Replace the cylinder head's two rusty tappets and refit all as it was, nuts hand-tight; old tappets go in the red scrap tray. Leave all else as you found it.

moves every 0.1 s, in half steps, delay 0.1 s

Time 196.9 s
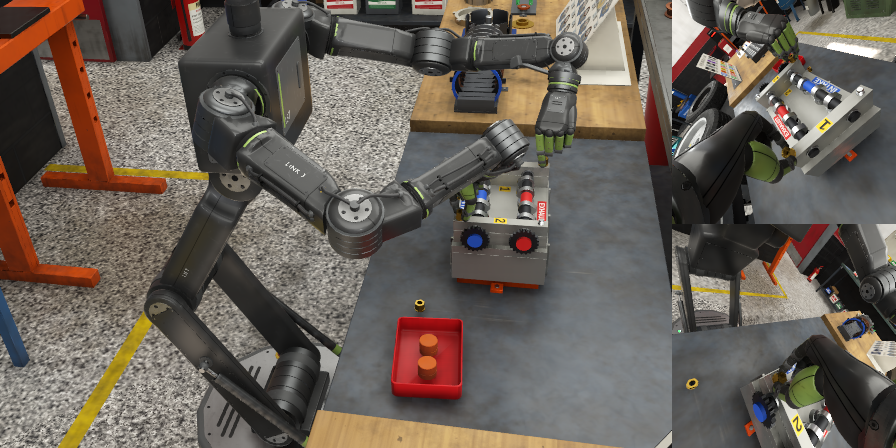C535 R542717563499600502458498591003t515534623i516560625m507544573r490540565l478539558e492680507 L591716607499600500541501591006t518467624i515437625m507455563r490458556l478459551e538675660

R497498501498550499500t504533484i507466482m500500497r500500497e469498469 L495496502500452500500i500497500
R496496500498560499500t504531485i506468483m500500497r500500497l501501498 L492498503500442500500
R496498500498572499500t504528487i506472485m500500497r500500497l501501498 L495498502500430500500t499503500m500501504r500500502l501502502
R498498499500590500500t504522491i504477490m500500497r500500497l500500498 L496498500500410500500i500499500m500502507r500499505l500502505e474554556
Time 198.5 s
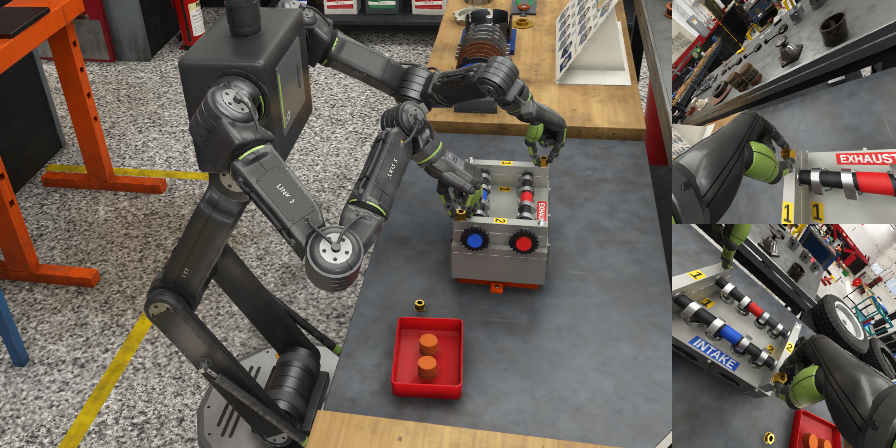C535 R541717563499600500600501497007t514531623i516564625m507544564r490541557l478541551e479695503 L591716607500600500400500492003t515466624i516441624m506457572r490460564l479461558e529699666

R497498501502388501500 L497498503500612500500t505465483i507532483m500500497r500500497l501499497
R497498501503390499500e473462464 L499498502500612500500t504468485i506530485m500500497r500500497l501500497
R500496500503392499500 L499498502498608499500t503472488i506528487m500500497l500500498
R500496500503394499500t500498500m500500502r500500502l501500501 L499498504498606499500t502476490i504523490m500500497r500500497l500500498
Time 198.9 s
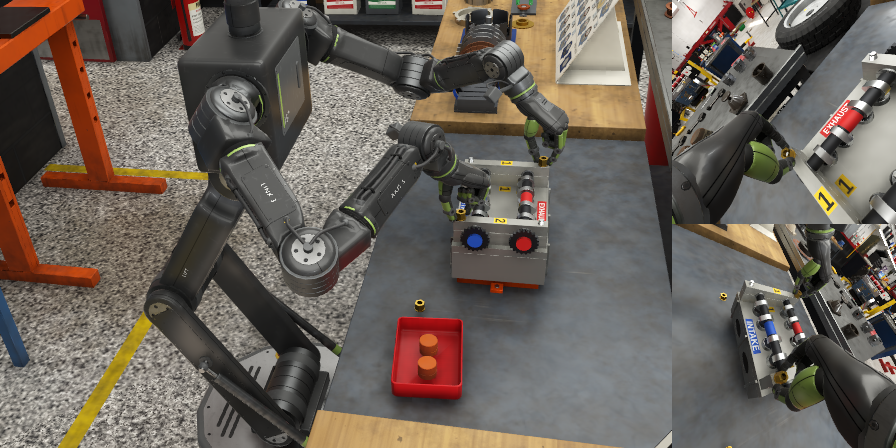C535 R541717563499600499571502570010t514530623i516565625m507544564r490541557l478541551e473688496 L591716607500600501425500567002t515466624i516440625m506457569r490460561l479461554e529696678

R501496503503394499500t500497501i500501500m500500506r500499504 L499498504498608499500t502480492i504519492m500500497l500500498
R499496502503392499500t501502501i500497500m499500510r500500509l501498508 L499498502497608501500t501486495i502515495m500500497r500499497l500499498
R499496502503398499500 L499498502497602501500t502488496i499513495m500500497
R499498502502406501500t501504500l500499506 L499496502498596499500l500499499
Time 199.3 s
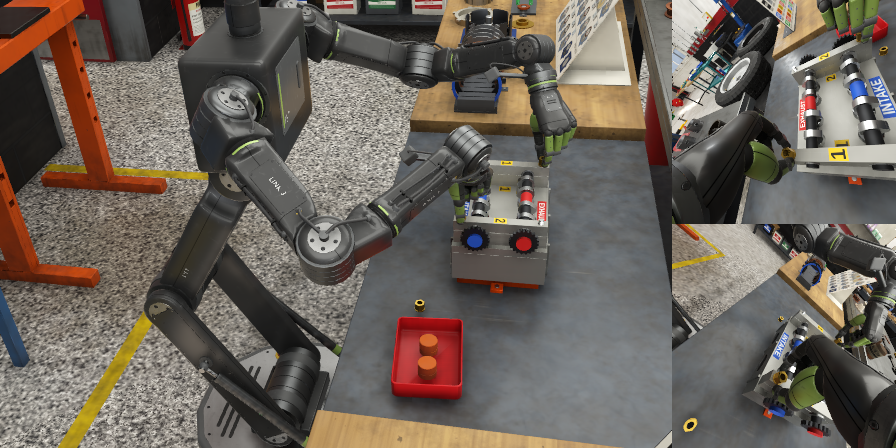C535 R542717563500600501502499600009t515530624i516564625m506544573r490540565l479539558e483687501 L591716608500600500493500600003t515466624i517440625m506456565r490459558l479460552e534688673

R499498502500416500500t500503500i500497500 L499496502498586499500t501492497i501509497
R497498501501432498500t501509498i501492498m500500499r500500499l500501500 L499498502500568500500t499498499i501502499m500500501
R497498501501458498500t503526490i504476490m500500497r500500497l500501498 L497498501500540500500t498501500i501499500r500500501l500501501
R497498501498504499500t505539479i507463479l501500497 L497496501501494498500t498504500i501497500
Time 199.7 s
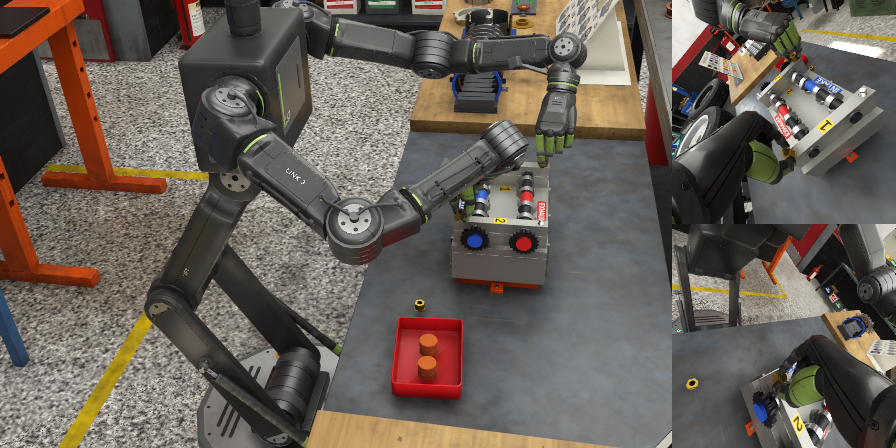C535 R542717563500600502454498589003t516534624i516561625m506544573r490541565l479539559e492685509 L591716607499600499541501591005t516467624i517438625m506457565r490459557l478460552e538676660

R497496501497544501500t505537480m500500497r500500497l501500497 L495496502501458498500t498506500i500496500m500500502
R497496501498560499500t505535482i507466481m500500497r500500497 L494498504500442500500t499507500i499494500m500500505r500501504l500500502
R497496501501568498500t505532484i505468484m500500497r500500497l501500498 L495498502500432500500t500504500i498497500m500500506l500499504
R497498501500586500500t505529487i505472487m500500497r500500497l500500498 L496498500500414500500t500502501m500500506l500500504e468570537
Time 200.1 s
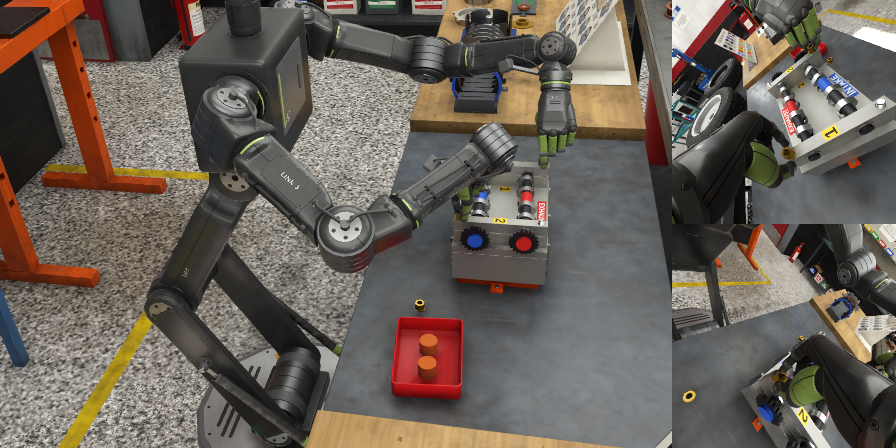C535 R542717563500600500492500600002t514535624i516560624m506544569r490540561l479539556e485687503 L591716608500600500504500600014t515474624i517432625m506457569r490460561l478460554e535686671

R497498501500600500500t504523491i503478491m500500497l500500498 L496498500500398500500m500500504r500500502e463576524
R497498501498606499500t504518493i502483493m500500497r500501497l500500498 L497498501498390499500r500500502l500500502
R497498501500606500500t503511496i502489496m500500497l500501498e462530492 L498496499498390499500i499500500m500500502r500500502
R499498504500608500500t503508498i501491498m500500497r500501498l500501498e478568524 L498496499500390500500r500500502l501500502
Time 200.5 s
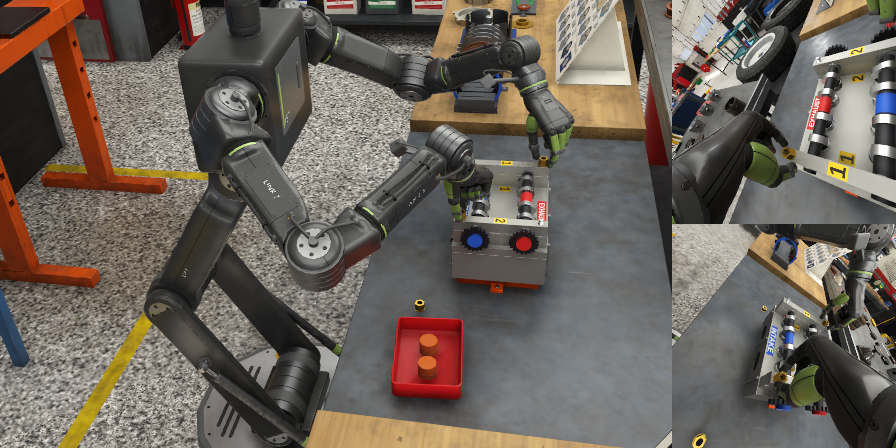C535 R541717563500600500563500578003t514535624i516561625m506544565r490541558l479540553e474690497 L591716608500600500432500573015t515474625i516432625m507457573r490460564l478460558e528699676

R499498502500612500500t503509497i502490497m500501498r499501498e497566540 L499498497500388500500t500495500i499502501r500500503l501501502e490522453
R497498501500616500500t504516494i503484494l500501499 L499498497500384500500t501494500i500504501
R497498501497616501500t503515495i502486495 L498498499500384500500t500494500i500505500e503498422
R497498501497588501500t501506498i500494498r501500500 L497498501500404500500t501496499i501506499e514476441
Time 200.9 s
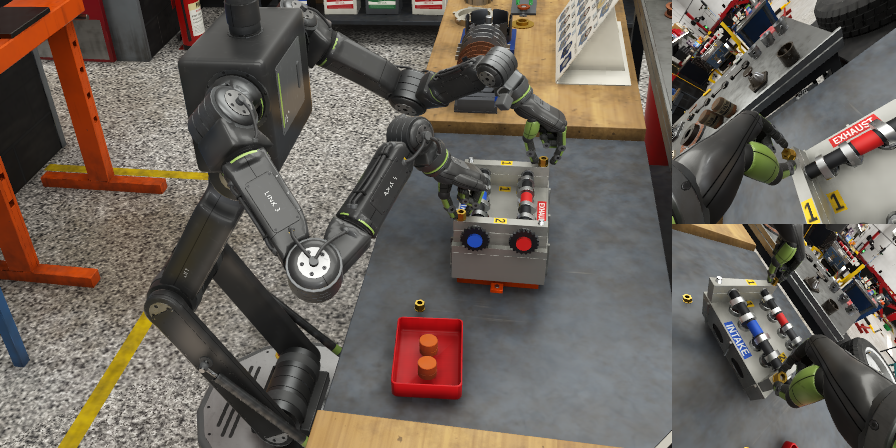C535 R541717563499600501600501506003t515534624i516561625m506545563r490542556l478541551e476701506 L591716607500600499400500498009t515470625i515435626m507457574r490460566l479461560e526702664

R497496501498544499500t499499500i499501500m500499500r501500501l500499501 L497498501502436501500t502483494i503518494m500500498r500499498l500500498e519468467
R497498501497478501500t500497500i500503500 L497498501502500501500t503472488i505528488m500500497r500500497e515476517
R497500501499418502500t501495500i500505500 L497498501502570501500t503469486i505528486m500500497l501500497e505494564
R498498499499390502500t501493500i500505500m500499504r500498502l501499502 L497496501500606500500i505528486m500500497r500500497l501499497
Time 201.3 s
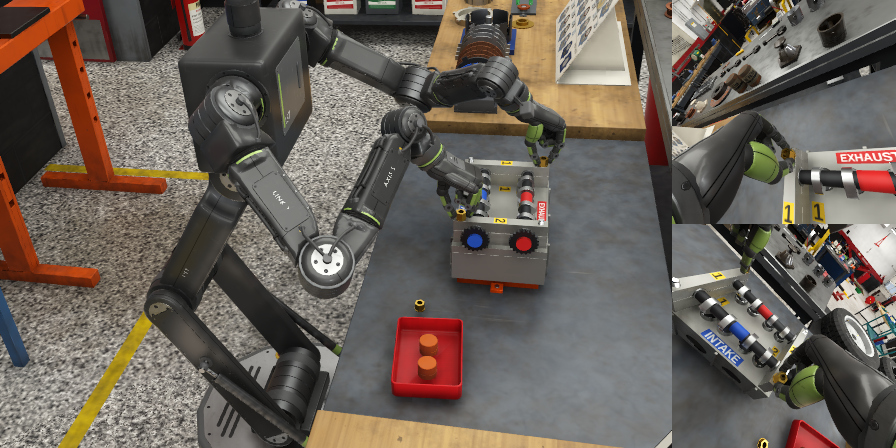C535 R541717563499600500599501515008t514531624i515564625m506544563r491542557l478540552e476700504 L591716608500600500400500495003t515466624i517441625m507457572r491460564l479461558e529698667

R497498501502384501500r499499504l501499504 L497496501500612500500t504472488i504526487m500500497r500500497
R499496502503386499500t500497501m500500506l500499503 L499498502500610500500t504475490i504525489m500500497r500500497l500500498
R500496500503388499500m500500504r500500502l500500502 L499496504497608501500t504478492i503521491m500500497r500500497l500500498
R500496500503390499500r500501504l500500503 L499496504497606501500t503482494i503517494m500500497l500500498
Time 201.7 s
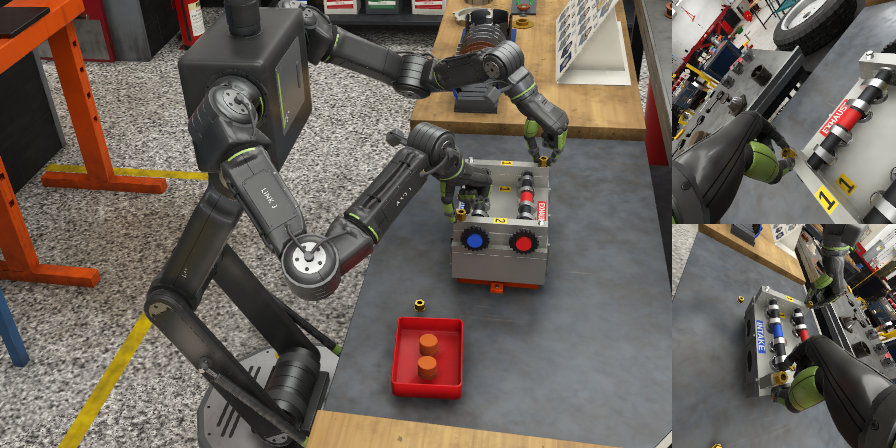C535 R541717563499600499556501583015t514525624i515568625m506543569r490541561l478539556e475694499 L591716607500600501427500569003t515466624i516440625m507457568r491460560l479461554e529696679

R499498502502390501500m500500502l501500504 L499498502498604499500t502485495i503514495m500500497r499500497l500499498
R499498502502392501500t501506500i500496501m500500505r500500504 L499498502498604499500t501489497i502511497m500500497r499499498l500499498
R499496502503394499500 L499498502497604501500t500491497i501509497m500500497
R497496501503398499500t500506500i500495500e569466548 L499498502499596502500t499493498i500507498m500500499
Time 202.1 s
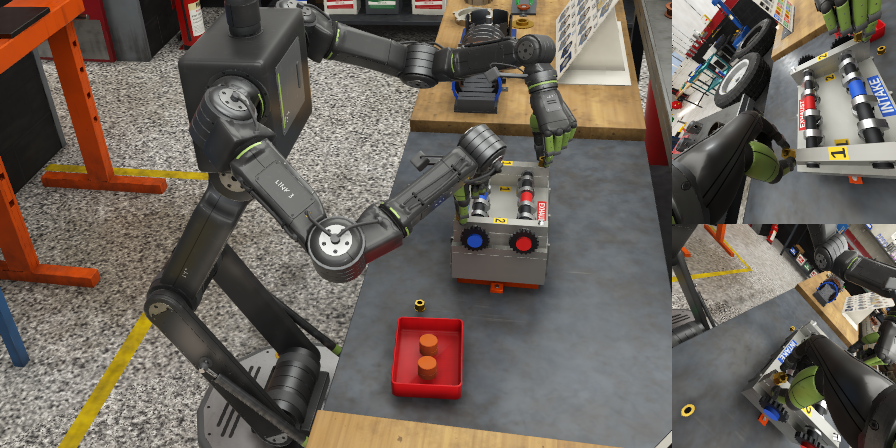C535 R542717563500600501479499598010t515530625i515566626m506543574r490541565l479539559e487690507 L591716608500600500496500600003t517466624i516439625m507457564r490460558l479459552e534688673

R497498501500418500500t500506498i500493498m500501500e555454534 L497498501500566500500t499498499i500503499m500500501
R500498500500444500500t502518494i503481494m500500498r500500498l500500498e538454519 L497496501498536499500t500501500i501500500m500500502r500501501l500500501
R497496501500472500500t503528488i505473488m500500497r500500497 Lt500503500i501497500
R497496501t503532485i506468484m500500497l501500497 Lt500505500i501496500
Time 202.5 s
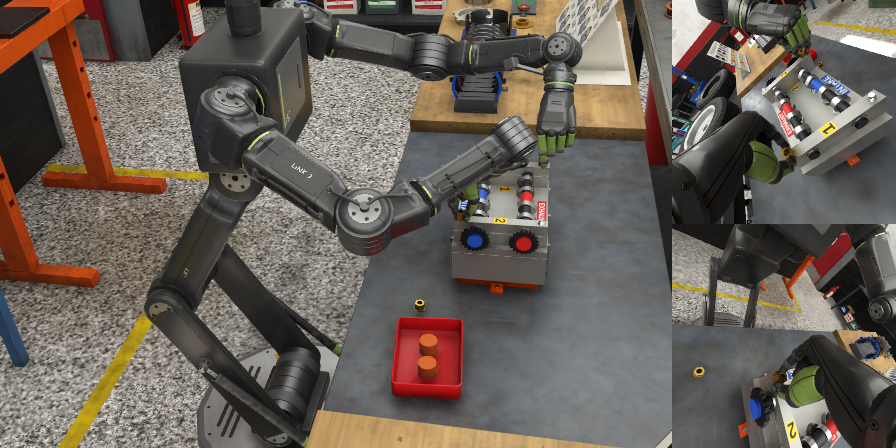C535 R542717563499600501439498579002t516534624i516561625m506543573r490541564l479539558e496682512 L591716608500600499529501596006t517468624i516437626m507457566r490460558l478459553e537681665

Rt503530486i506470485m500500497r500500497 L495498502503500499500t499506500i500495500m500500504r500500503l500500502
Rt502528488i506472487m500500497r500500497l501501497 Li499496500m500500506r500500504l500500503
Rt501524490i504475489m500500497 L496498500500500500500t499502500i499498500m499500506r500501503l500500503
Rt501520492i504479491m500500497r500500497l500500498 Lt499501500i499500500m499500504r500500502l500500503
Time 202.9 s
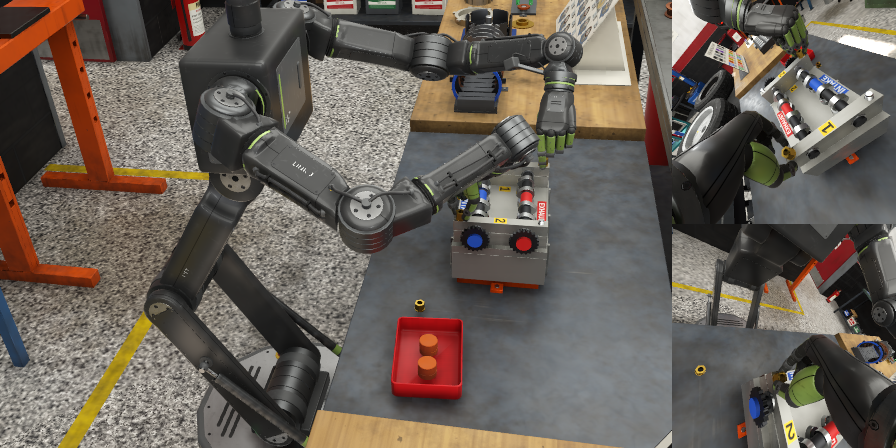C535 R542717563499600501439499579002t516535624i516560625m507544569r490541561l479540555e496682512 L591716608500600500529500596014t516473624i516432625m507457571r490461562l478459556e537681665

R497496501498504499500t500515495i502485495m500500497l500500498 L496498500500494500500r500500502
R496498500498534499500t501512496i499488495m500500497r500501497l500500498 L496498500500464500500m500500502l500500502
R497498501501566498500t502510497i500489496m500500497l500501498 L497498501500432500500r500500502
R497498501501588498500t502509497i501491497m500500497e443512448 L497498503500412500500
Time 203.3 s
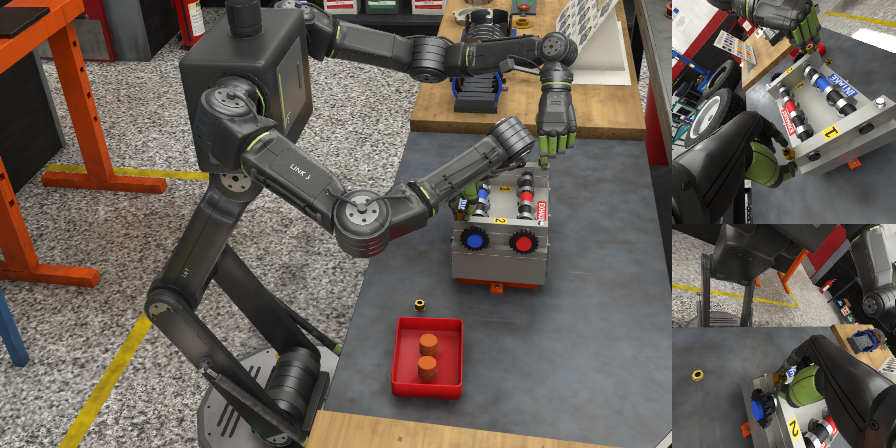C535 R542717563500600501460499592003t514534624i516561625m507544565r491541558l479540552e491684508 L591716608500600500503500600014t516474624i515432626m506457574r490461564l478460558e535686672

R497498501500598500500t503510497i502489497m500501498r499501499l500501499 L496496500500402500500r500499502l501501502
R498498499500604500500t503516495i502485495r499501499l500501499 L496498500500396500500t500496500i500505500
R498498499500606500500t504519493i503481493 L496498499498394499500l501501501
R498498499500606500500i503482493r500501499 L498496499498408499500i500506500
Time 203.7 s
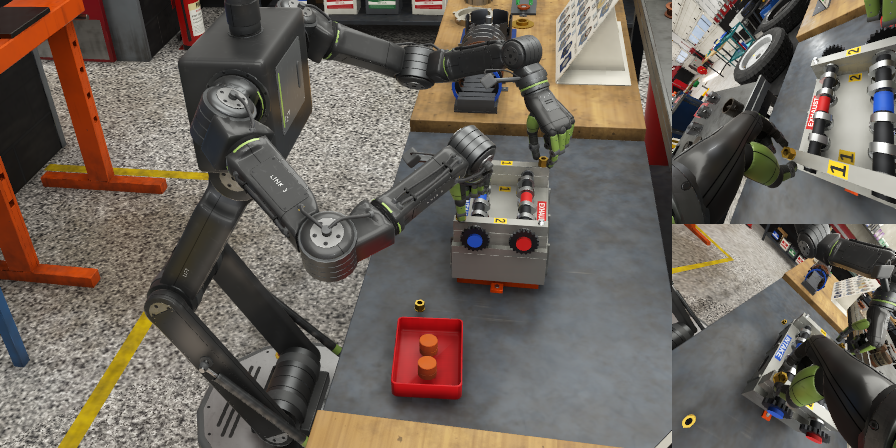C535 R541717563500600500533500594003t512534624i516560625m507545563r490542557l478541551e477685497 L591716608500600500434500575010t516471624i516435626m506457574r490460566l479460560e530694681

R500498500500602500500t507517495i503483494e466518487 L500498500498436499500t499497501
R500496500501582498500t505509498i501491497 L500498500500462500500t500497501i500501500
R501496498501546498500t503501500i499499500r500499500 Lt500499500i501505499
Rt504498500i499503500 L497498501500496500500t500498500i500502500
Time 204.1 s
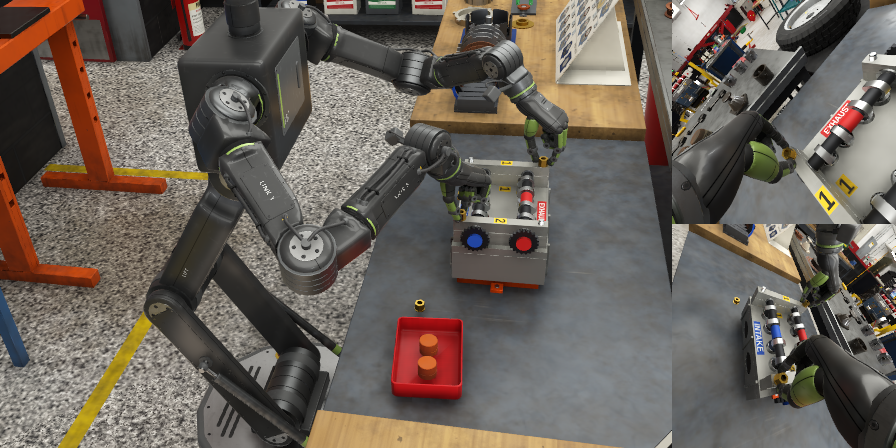C535 R541717564500600501578499563004t508533624i517561625m507545563r490542556l478541551e472688495 L591716608501600500414501550006t515468625i516438626m506457574r490460566l479461560e529696679

Rt504497500i499504500
Rt502496500i499504500
Ri499503500 Lt500498499i500502499
Rt500497500m500500502r500500502l500499501
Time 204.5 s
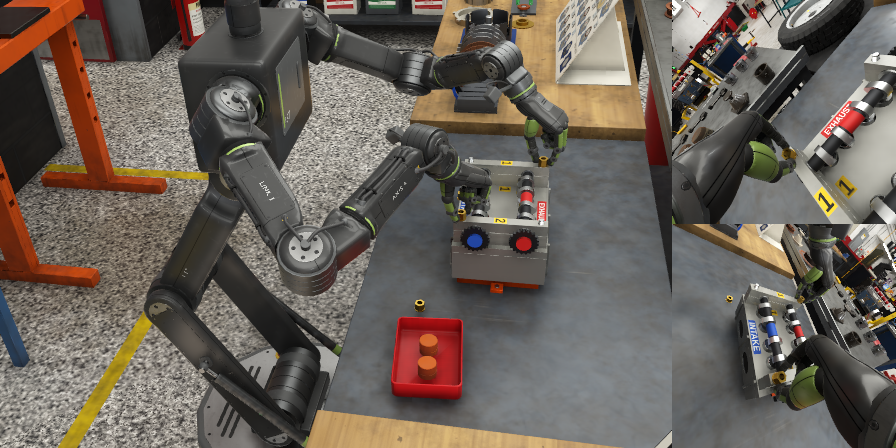C535 R541717563500600501579499561011t512529624i516566625m507545563r490542556l478541551e472688495 L591716608501600500413501550006t515468625i515438626m506457574r490460566l479461560e529696679

Rt502497501m500499506r500499504l501498503 Lt500498499
Ri500501500m500498507l500498505
Rt503499500m500500505r500499506 Li500503499
Rm499501504l500500502
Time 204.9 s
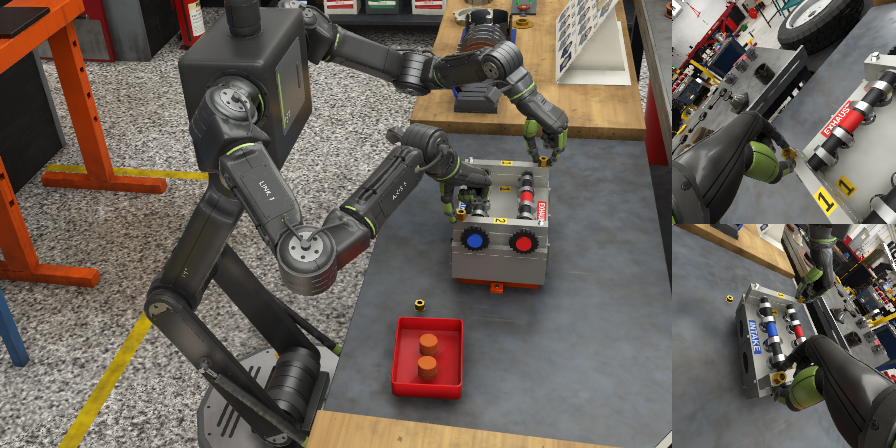C535 R542717563500600500579500562013t514526624i515567625m507543570r490540561l478539556e472688495 L591716608501600500413501550005t515468624i515438626m506457574r490460566l479461560e529696679

Rt501500500m499501503r500500504l501500502
Rm500500502r500500502 Lt500497499
Rm500500502r500500502l500500502 Li500503499
Rm500500502l500500502 Lt500497500
hold
L497496503t501495499i501505499
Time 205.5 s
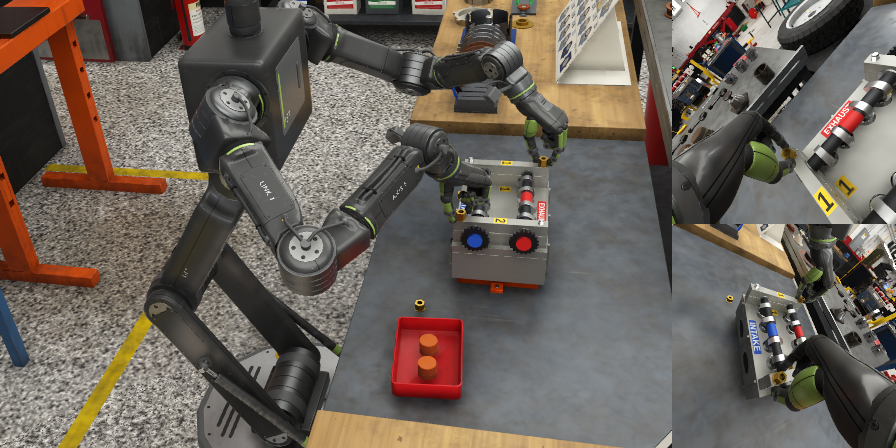C535 R541717563500600501579500562014t515526624i515568625m506544574r490540566l479539559e472688495 L591716608501600500413501550005t515467625i515438625m506457574r490460566l479461560e529696679

Lt501490497i502510497m500500497r500500497l500500498
Lt501490496i502512496
Lt500493498i501509498m500500497r500500497l501500497
L497496501500504500500t500496499i500506498m500500497r500500497
L497496501500540500500t500493498i501509497m500500497r500500497l501500498
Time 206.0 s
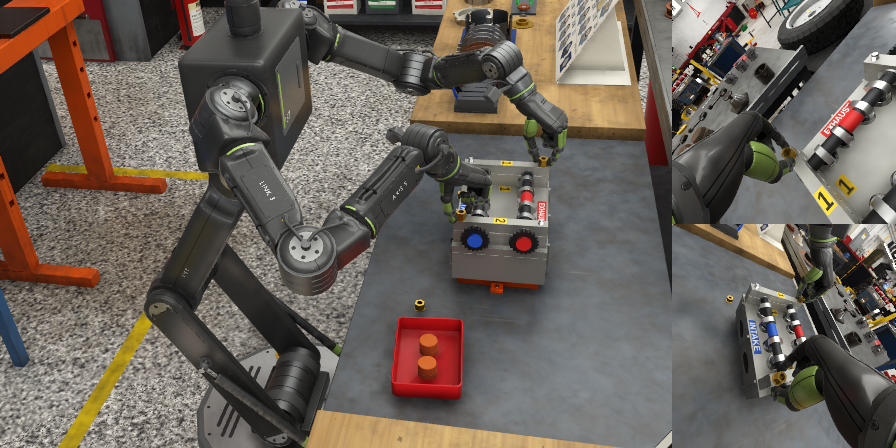C535 R542717563500600501579500562014t515526624i515568625m506544574r490540566l479539559e472688495 L591716608501600500414501550004t515466624i516439626m506457571r490460563l479461557e529696679

L499498502502580501500t501494498i501508497m500500497r500500497l500500498
L499496504500600500500t501495498i501506498m500500497r500500497l500500498
L499496504498604499500t500493498i501509498m500500497r500499498l500500498
L499496502497606501500t499489497i502514496m500500497r500499498l500499498
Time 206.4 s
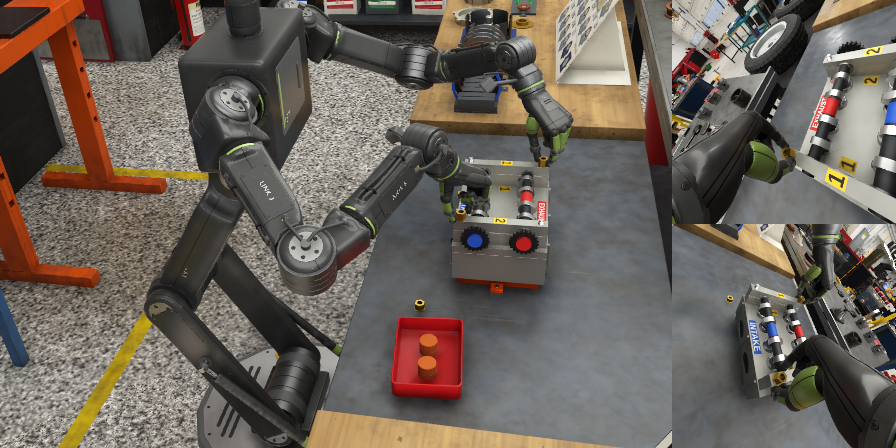C535 R542717563500600500579500562014t515526624i515568625m506544574r490540566l479539559e472688495 L591716608500600500455500589004t516466624i515438625m506456567r490460559l479460554e532691679

L497496501500604500500t500483494i504521492
L496496500498588499500t499484495i503520493m500499498r500499498l500499498
L496496500498568499500t498488496i503516494m500499498
L495496502500558500500t496491497i502513496
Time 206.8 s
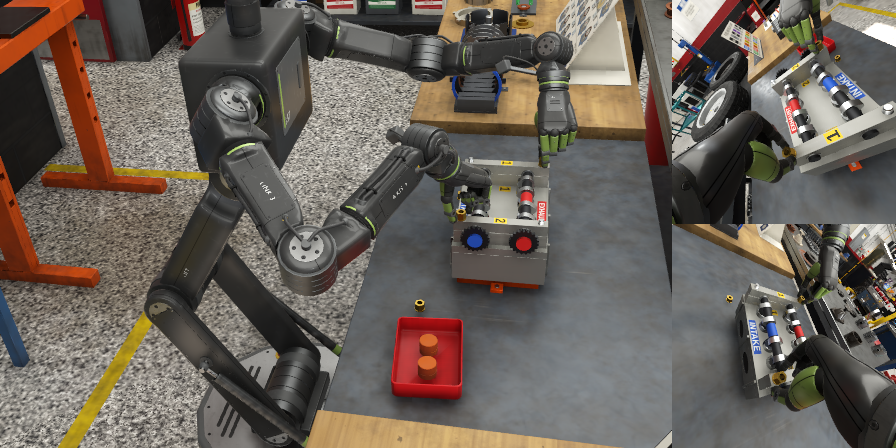C535 R542717563500600500579500562014t515526624i515568625m506544574r490540566l479539559e472688495 L591716608500600499522501598004t519466624i515439626m506456564r490459557l478459552e537680666

L495498502503552499500t496494498i501508497
L494498504501532498500t498498499i500503499m500500501
L494498504t499500500i500499500l500500501
Lt500502500i500497500
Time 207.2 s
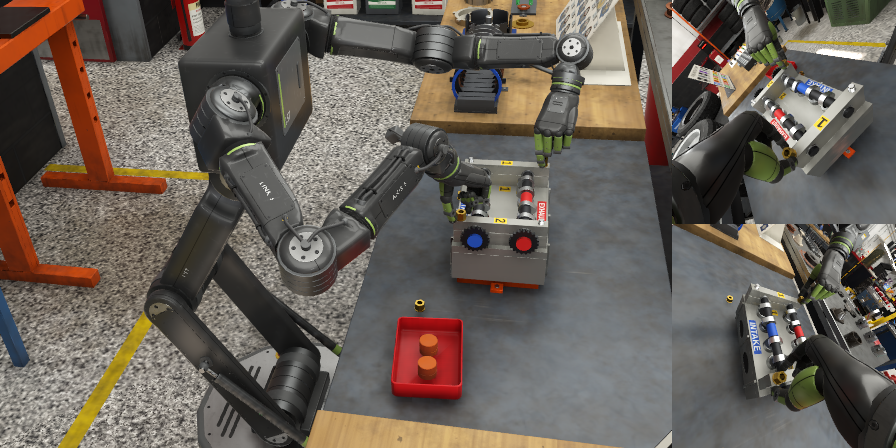C535 R541717563500600501579500562014t515526624i515568625m506544574r490540566l479539559e472688495 L591716607500600499549501587006t519467624i515437626m506455564r491459557l478459552e538672656

Lt500504500i500496500r500500501
Lt498506500i500496500m500499503r500501502l501501503
Lt497505500m500501507r500501506l501501504
Lt497503500i500499500r500501504l500501503
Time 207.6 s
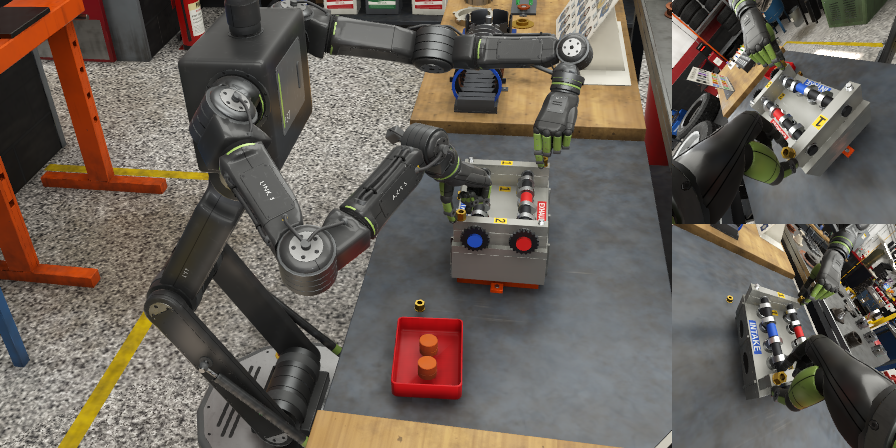C535 R542717563500600501579500562014t515526624i515568625m506544574r490540566l479539559e472688495 L591716608500600499549501587014t518472624i515432626m507455566r491459559l479460554e538672656

Lt498501500m500500504
Lm500500502r500500502l500500502
Lt499500500m500500502
hold
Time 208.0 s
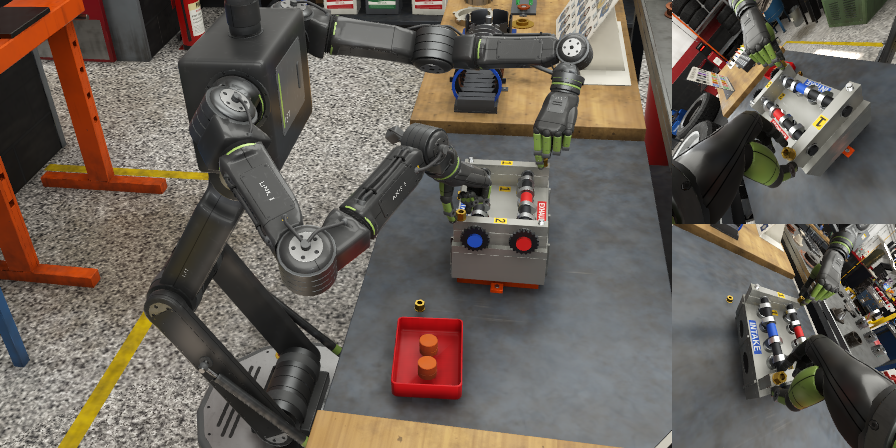C535 R541717563500600501579500562014t515526624i515568625m506544574r490540566l479539559e472688495 L591716608500600499549501587015t515474624i515432626m507456572r491460563l478460558e538672656

Lm500500502r499500502l500500502
hold
Lr500500502
L495496502
Lr500500501
hold
L495498502
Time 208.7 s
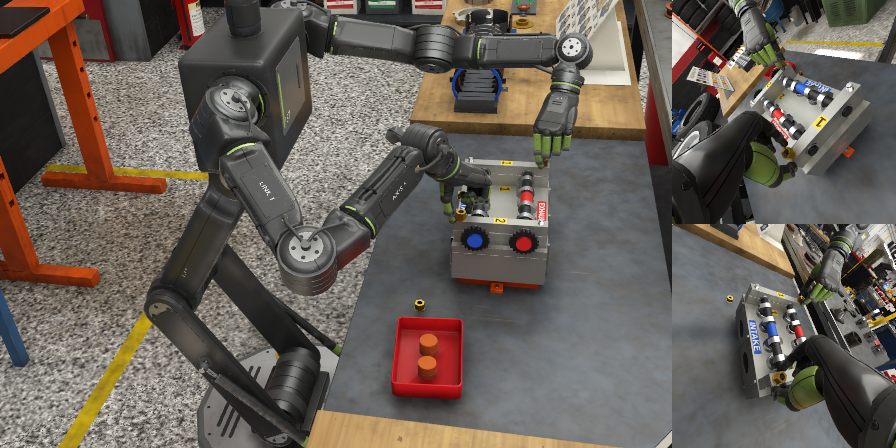C535 R541717563500600501579500562014t515526624i515568625m506544574r490540566l479539559e472688495 L591716608500600499549501587015t515474624i515432626m507456574r490460566l478460559e538672656

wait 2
R497486503 L494486504
R497468501 L492466505
R493460497 L482462512500496500500
R485466490 L468474526500492500500
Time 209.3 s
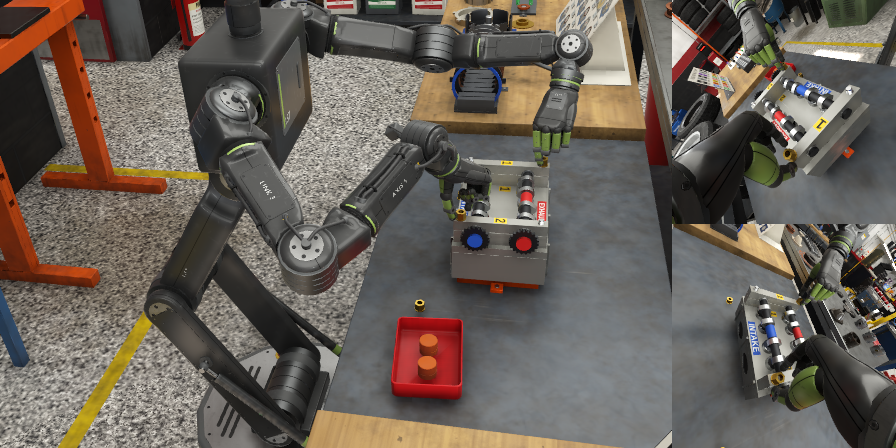C535 R541713563500600501579500562014t515526624i515568625m506544574r490540566l479539559e473686494 L590711608500600499549501587015t515474624i515432626m507456574r490460566l478460559e539673660

R478472485 L456488536500490500500
R472482478499498502500t500499500i499501500 L447496542499486502500t500501500
R462500466 L437506551499478502500
R451516455500498500500i500501500 L429512556500472500500
